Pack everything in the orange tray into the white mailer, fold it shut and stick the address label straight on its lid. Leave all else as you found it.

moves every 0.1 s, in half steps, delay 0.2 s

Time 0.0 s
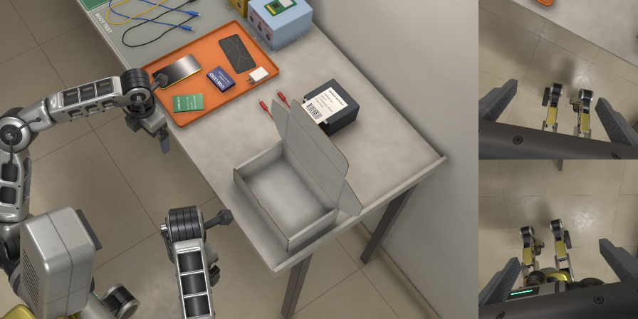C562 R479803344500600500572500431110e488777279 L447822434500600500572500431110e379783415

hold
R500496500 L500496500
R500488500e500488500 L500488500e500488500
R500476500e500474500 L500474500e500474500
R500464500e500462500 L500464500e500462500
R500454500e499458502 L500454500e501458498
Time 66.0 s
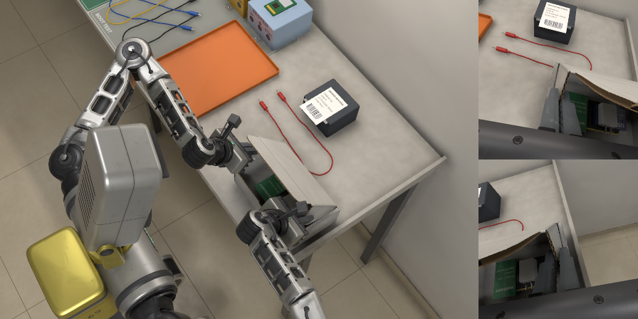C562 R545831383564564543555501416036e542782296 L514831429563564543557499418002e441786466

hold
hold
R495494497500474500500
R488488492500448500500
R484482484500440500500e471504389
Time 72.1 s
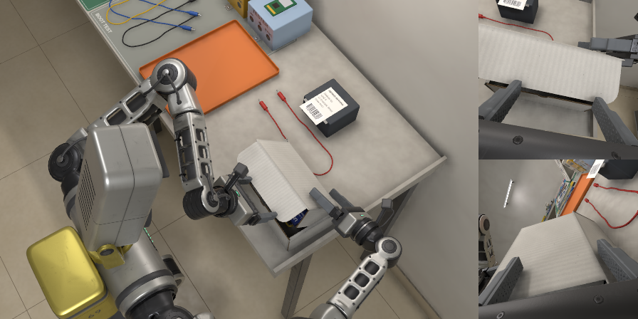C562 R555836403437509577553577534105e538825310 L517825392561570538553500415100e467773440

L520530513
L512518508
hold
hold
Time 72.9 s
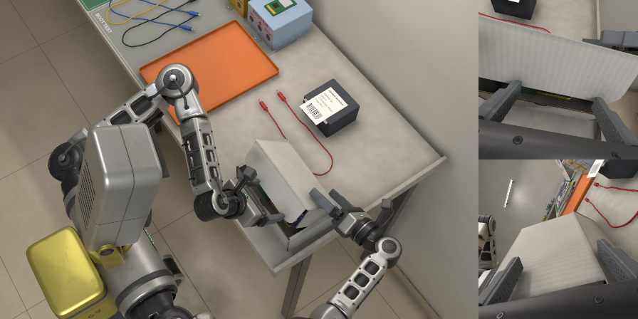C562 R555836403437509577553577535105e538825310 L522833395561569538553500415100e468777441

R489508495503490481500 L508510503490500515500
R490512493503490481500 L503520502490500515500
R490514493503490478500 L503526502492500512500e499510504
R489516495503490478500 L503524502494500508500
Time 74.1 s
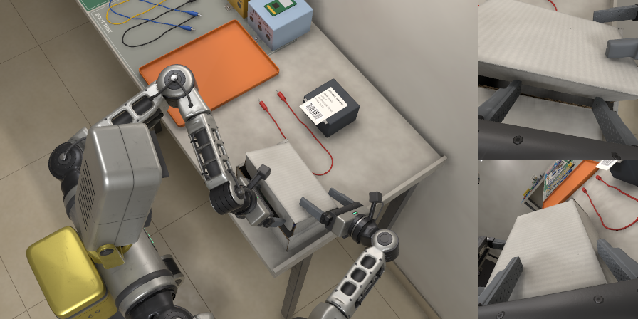C562 R551839401434528570572550548105e539824309 L522841395547583529553500415100e468782444

R493516496501494481500 L493502496497500505500
R493516496500496483500 L488498492496500507500
R495514497498496484500 L487486491494500508500
R495512497498498489500 L487476491493500510500
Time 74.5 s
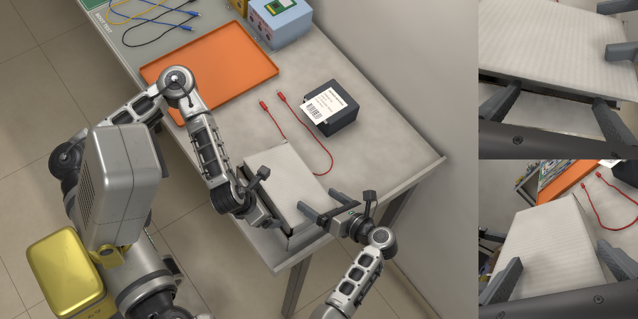C562 R550841400437536568577539551105e539824308 L521843394544585527553500415100e468783444

R498506499500498493500 L490480493
hold
hold
hold
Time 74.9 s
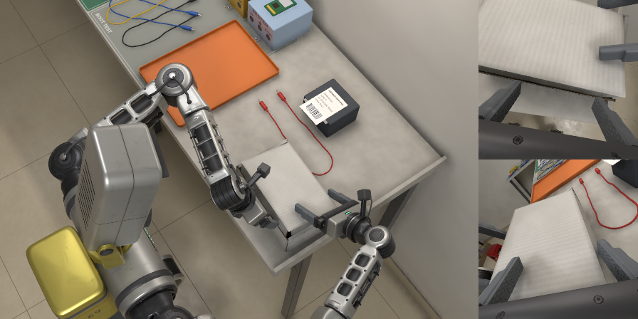C562 R550842400438541567579533552104e539823306 L518839393539589524553500415100e467782445

L510472524492500512500
L520448545485502526500
L524466554484502528500
L520504549484500523500
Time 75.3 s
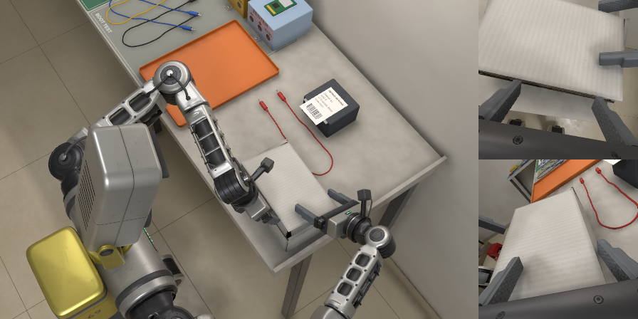C562 R550842400438541567579533552104e539823306 L520834397531593519552500415100e464781448

L513530535489500517500
L504538519494500508500
L498542506
L496540499e502514501
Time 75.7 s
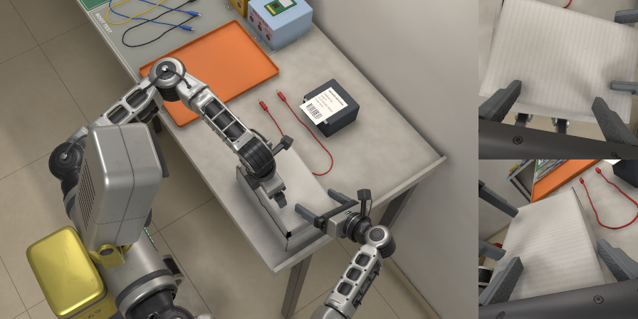C562 R550842400438541567579533552104e539823306 L523838405519598511552499415100e463785451

L495540497500500500500e503512499
R500498500498500499500 L496528499
R507480500494498494500 L498488506504504498500
R516460501490496486500 L502450518511512495492
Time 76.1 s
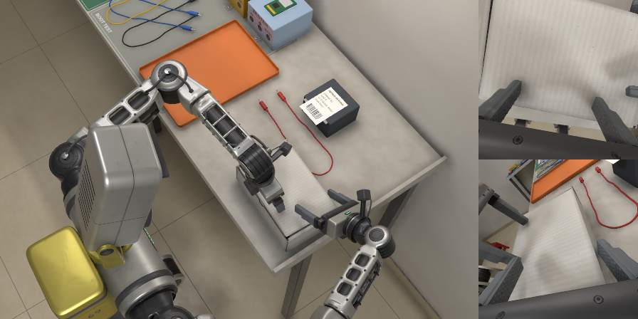C562 R550843400438542567579532552104e539823306 L522845405518598511552500415100e463787451

R514452497484494477500 L508446539524524490500
R508456491479492474494e517440511 L510464557536536483493
R507462490477490473500 L512476568541542479500
R506470494479490471491 L514480569542544480493
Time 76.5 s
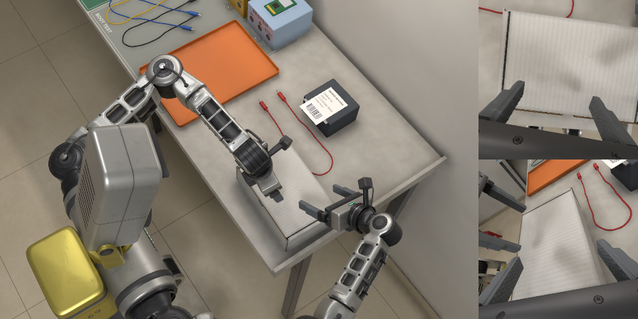C562 R552835399442555560581528552102e541817308 L523837411526594520541508409084e461783452

R503480499479490471500 L515482568542544480500e457482529
R501488503479490471487 L513482567542544480492e450486531
R498496506480490472500 L513484567543544479500e442492536
R499502509479490474486 L514486565542544477493
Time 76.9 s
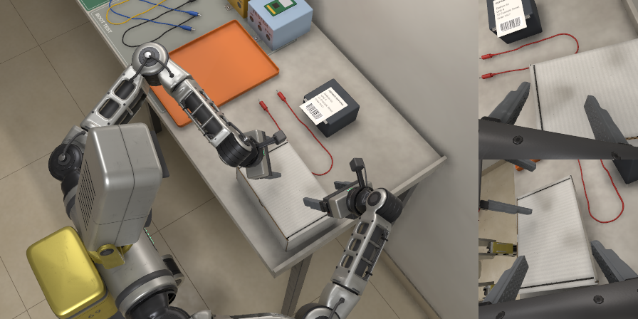C562 R553829398452575545582519554077e543805312 L526832425549580535513534407069e452779458

R498506511477490473500 L517490564541544479500
R498508511479490471486 L519494566542544480493
R498508511479490471500 L517500567542544480500
R498506511479490471486 L517504567542544477493
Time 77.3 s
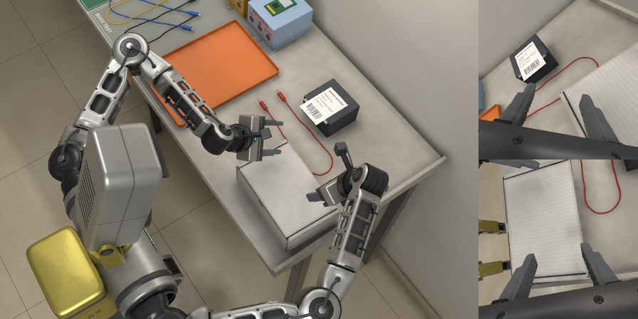C562 R553830400466590529581511558050e543798319 L530830440573558537491561421055e439780466

R498506511479490471500 L519510568542544477500
R498506511480490472486 L520516567542542477493
R501504510479492474500 L520518564541542479500
R501504510481492475500 L519518558539542481493
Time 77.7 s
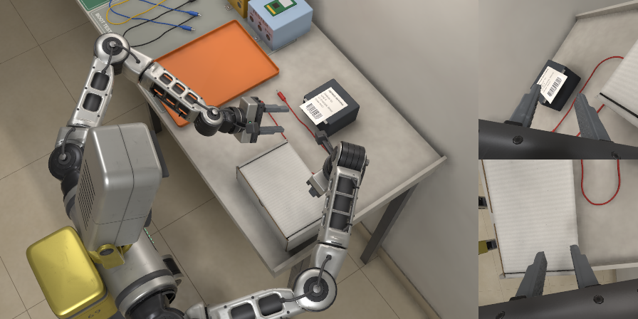C562 R552831402485598512578504563022e541793327 L534831454590535524481584449041e425787472

R498502506488494482500 L517522543532534485500
L519524522522524488500
L522520510517518490500
L523518508517518490500e503574488
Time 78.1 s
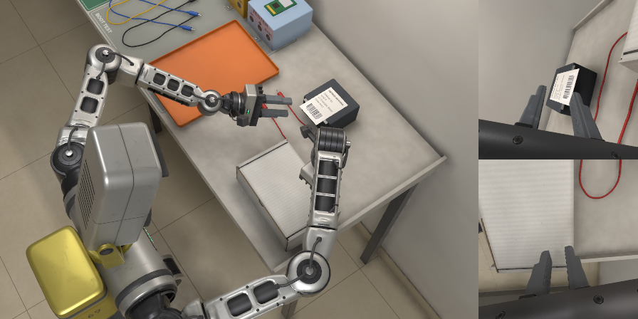C562 R552832404500600500575500567020e538790334 L538836465598519505482596478034e417800474

L515520513513512495500e500570486
Re499492502 L505514511e498542489
R500500500 Le498514496
L500496500501500498500
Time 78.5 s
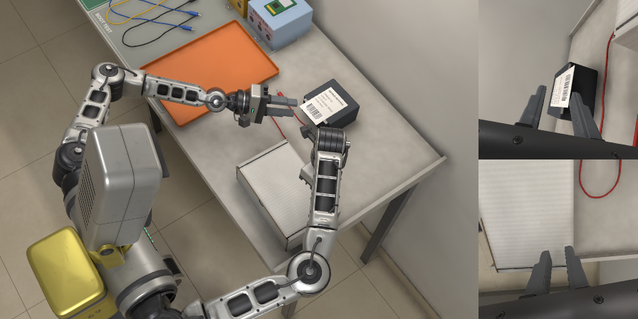C562 R552832404500600500575500567020e538789334 L541841468599515497485598490034e416817471

hold
hold
hold
L518514498500500500497
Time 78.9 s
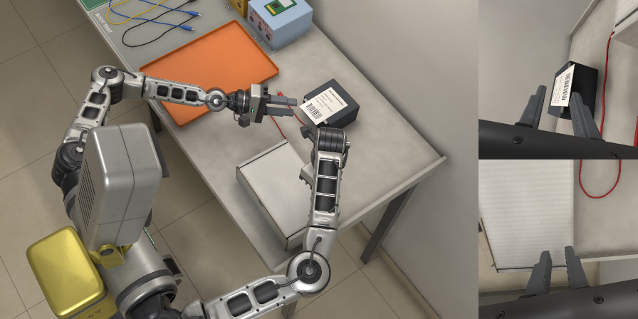C562 R552832404500600500575500566020e538789334 L541840468599514497486598490034e416818471

L536528497
L541528496
L534518499
L532508500
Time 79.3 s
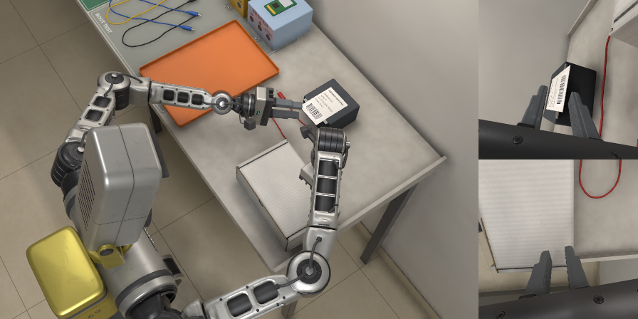C562 R552832404500600500575500566020e538789334 L546844467599514497486598490031e420822469

L529504500
L519500501
hold
hold
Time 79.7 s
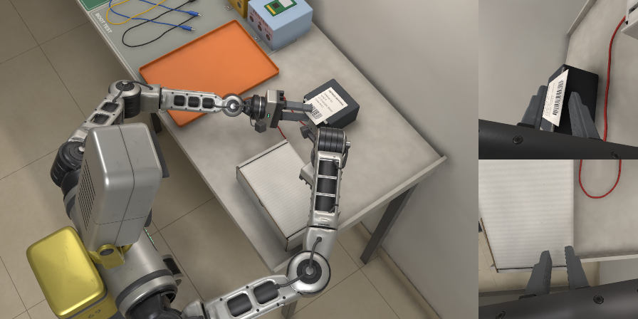C562 R552832404500600500575500566020e538789334 L553846467599514497486598490031e427827466

L498500499500500500469
hold
L500500500
hold
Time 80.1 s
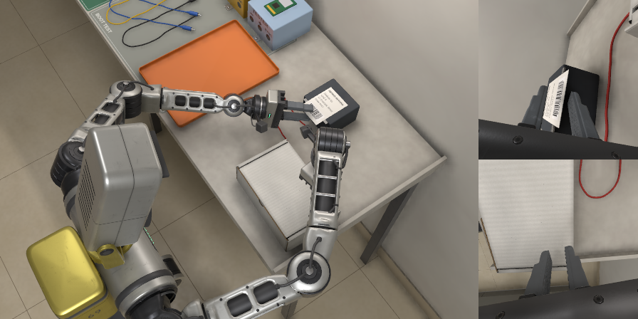C562 R552832404500600500575500566020e538789334 L553846467599514497486598490015e427827465

hold
hold
L497472493
L492446487
L485434483
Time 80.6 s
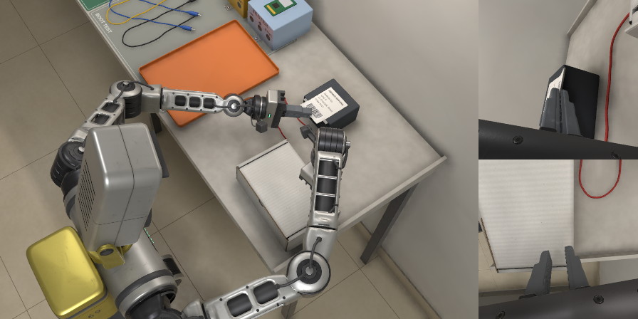C562 R552832404500600500575500566020e538789334 L553846467599514497486598490000e427827465

L477444463498502503500
L468454433496502507500
L462464414493502510500
L459474407492502512500
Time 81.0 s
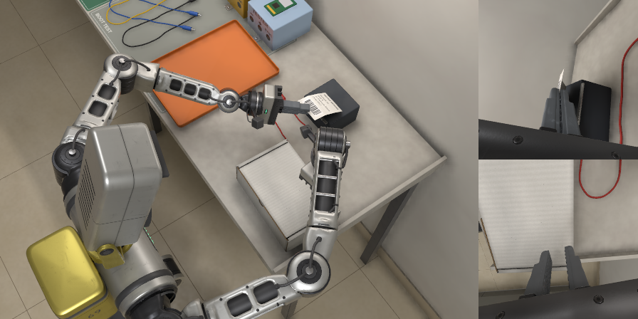C562 R552832404500600500575500566020e538789334 L549832460599515496485598489000e426807471

L459482403494504513500
L461486401495504511500
L461492401493504510500
L461496401493504510500e521460487
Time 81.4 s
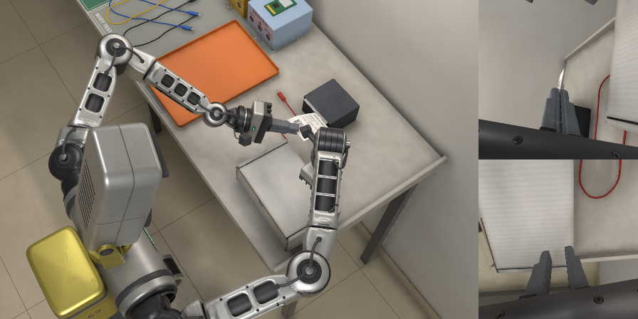C562 R552832404500600500575500566020e538789334 L540827440597523493476596485000e426788472

L461496401493504510500e532462481
L462498399493504510500e538466480
L467512410492502512500e542478480
L474530424490502515500e548494479
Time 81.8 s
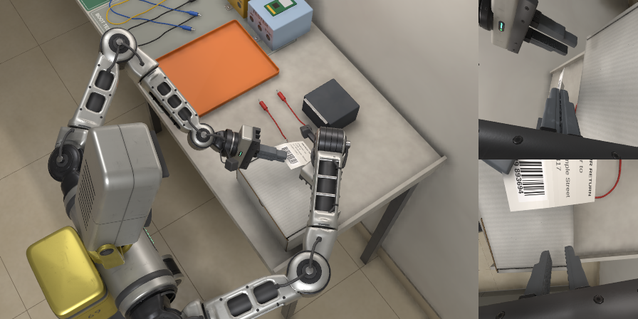C562 R552832404500600500575500566020e538789334 L531826418595529490469593481000e430779469

L483544450489502517500
L491552474489502517500
L493552488489500517500
L493548493492500516500
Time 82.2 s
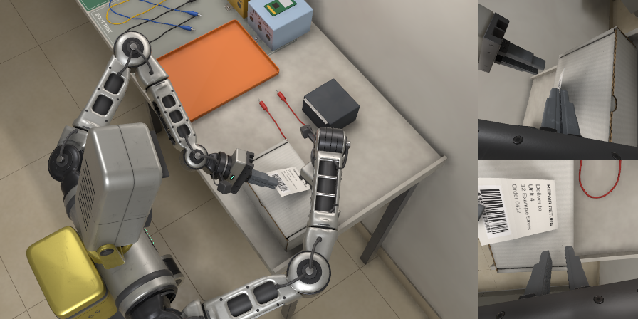C562 R552832404500600500575500566020e538789334 L526833405591539486459588475000e439777465

L495530497496500509500
L498512499
hold
hold
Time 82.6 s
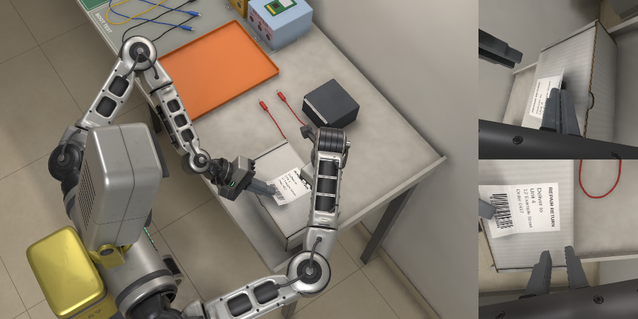C562 R552832404500600500575500566020e538789334 L525841403587546484451582470000e442781465

R486516514500500500492
R469532528499500502487
R462540535
R463538533498502499495
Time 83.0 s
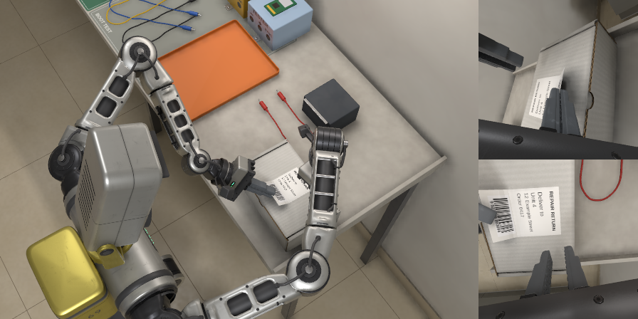C562 R550834406500600500575500566005e538790335 L525841403587546484451582470000e442781465

R468536529
R475534522
R488530511
R495524504 L500500500500500500514
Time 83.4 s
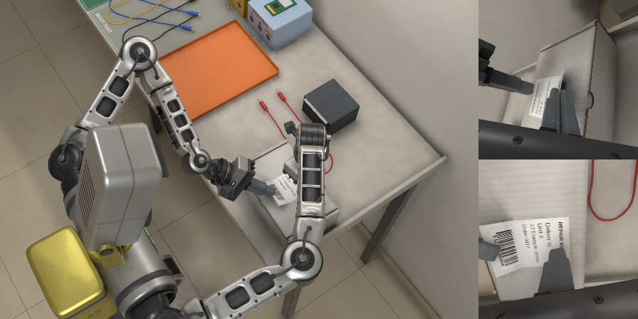C562 R543842413500600499575500566000e535794341 L525841403587546484451582470000e442781465

R500514500
hold
hold
L494498501
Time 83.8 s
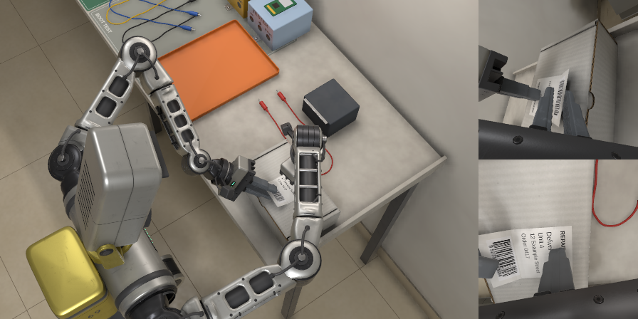C562 R542845414500600500575500566000e534796342 L525841403587546484452582470014e442781465

L470482509e470480509
Re501496498 L446466519499500502508e438466516
L442456536e409470523
R500504500 L453456552500500500507e390488527
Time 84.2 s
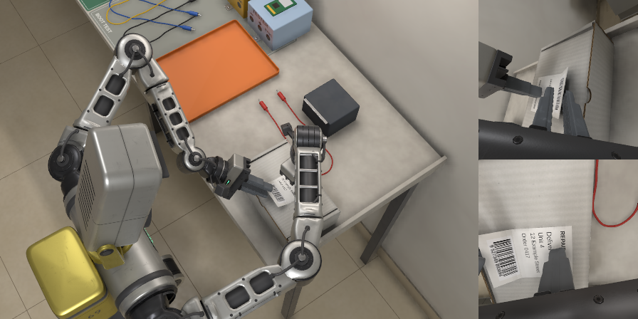C562 R542846414500600500575500566000e534796342 L520838404587546484451582470015e440779465

R500490500 L459458561e382502522
R495476497 L464460558e386504515
R469478482 L477472535e432506505
R447496467
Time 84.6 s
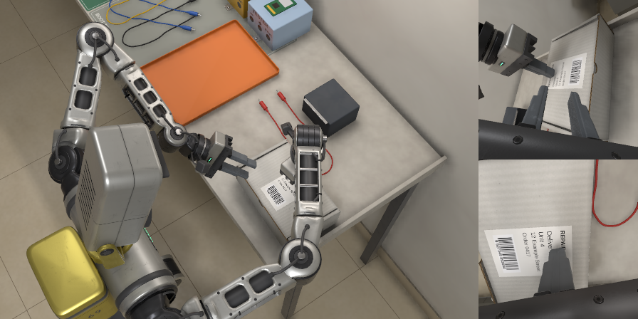C562 R542844414500600499575500566000e534795342 L510829416587546484451582470030e417776471

R460518473
R483528489
R497524498
R500508500
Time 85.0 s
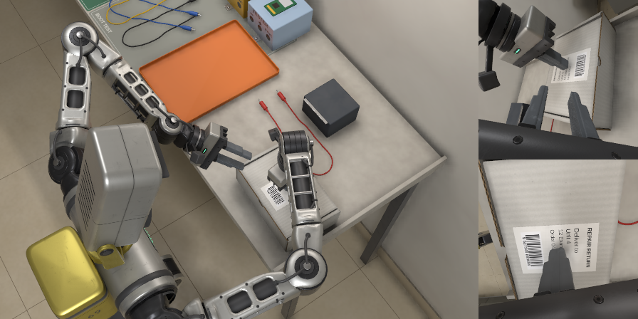C562 R534845409500600500575500566000e537795337 L508827418587546484451582470030e408777471

R501490498
R495476497
R471478483
R447494467
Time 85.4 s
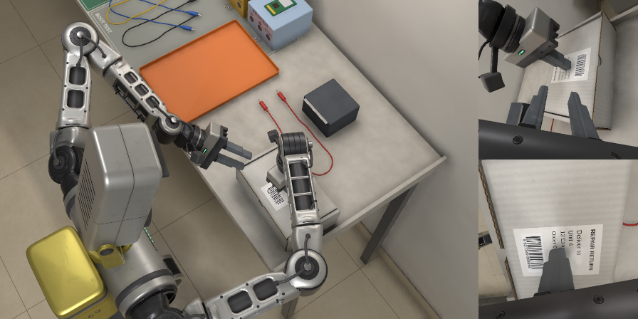C562 R534845408500600499575500566000e537796337 L508827418587546484451582470030e409777471

R460514473
R485526490
R497524501
R500514500
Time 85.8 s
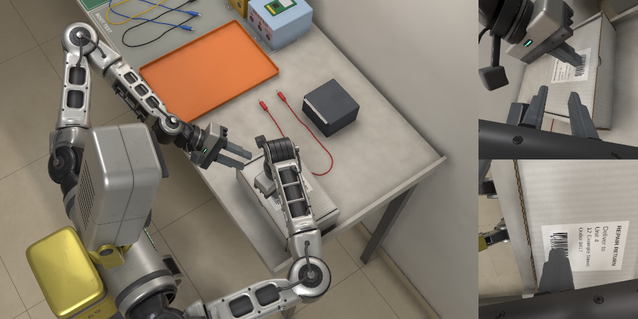C562 R526845404500600500575500566000e539796333 L508827418587546484451582470030e409777471

hold
hold
R504468493499500502516e502478494 L502500501500500500510
R512430486500500500540e503458488 L500500500500500500520
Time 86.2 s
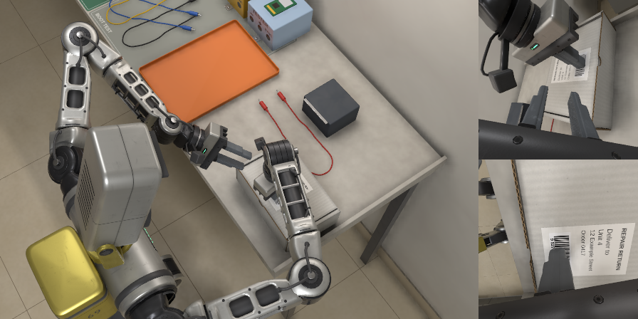C562 R526846404500600500575500566000e539797333 L508827418587546484451582470030e409777471

R525412473500500500540
R534418460500500500540 L500500500500500500510
R539422456500500500540
R535430459500500500530e504448459
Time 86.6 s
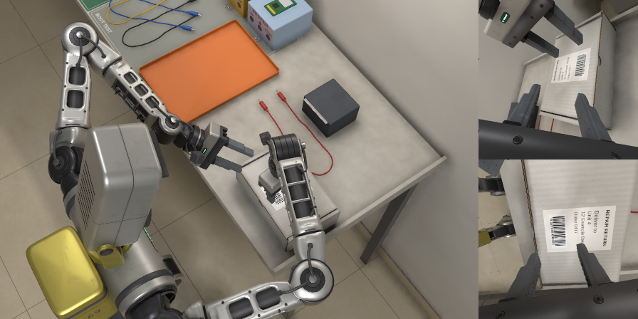C562 R529832399500600499575500566065e539791330 L508827418587546484451582470060e409777471

R522456474e499456473
hold
hold
hold
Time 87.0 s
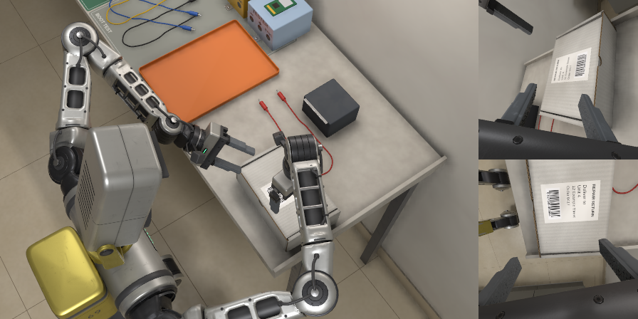C562 R535820392500600500575500566110e540782322 L508827418587546484451582470060e409777471

hold
hold
hold
hold
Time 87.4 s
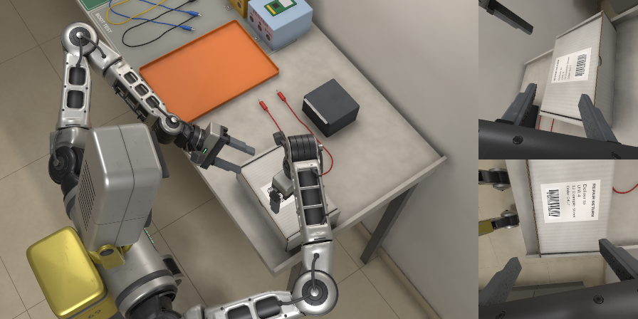C562 R535821392500600500575500566110e540782322 L508827418587546484451582470060e409777471

hold
hold
hold
hold
